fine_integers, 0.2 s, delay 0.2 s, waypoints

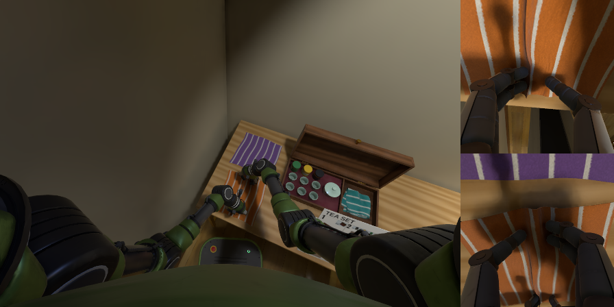R 501 -81 17, 0 0 -100, -34 -94 0, 28, tips 0 -25 145, 12 20 146, -12 21 146. L 322 -17 17, 0 0 -100, -33 -94 0, 24, tips 0 20 146, 12 -21 146, -12 -22 146. Base. Head 3 60. Camera 98 3 1030, 50 3 -87, 5 -100 0
50125,-8094,1678,30925,-5356,4,2806,0,-2457,14528,1151,2026,14615,-1151,2091,14615,32188,-1701,1704,30963,-5213,25,2417,0,1971,14563,1152,-2112,14640,-1151,-2199,14612,0,0,0,511,10508

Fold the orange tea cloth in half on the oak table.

50075,-8059,1528,30948,-5364,-13,2338,0,-2557,14538,1152,1407,14606,-1151,1467,14605,32147,-1614,1519,30971,-5227,-20,976,0,1168,14563,1151,-1299,14685,-1151,-1488,14659,22,3,-1,651,10450
